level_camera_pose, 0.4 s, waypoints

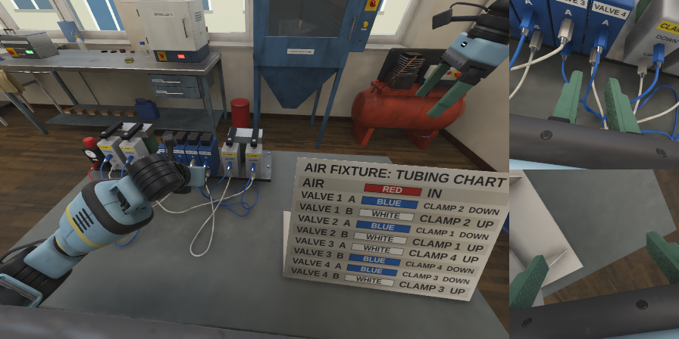R 408 179 418, -16 98 7, 39 0 92, 110. L -175 397 390, 7 69 72, 100 -1 -8, 27. Base. Head 5 44. Camera 1368, 0 69 72, 100 0 0
R602545355484598507539500592110 L456599347507569572600499492027 B500500500 E500500

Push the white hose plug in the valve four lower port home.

L457605353507569572600499492027 E501500
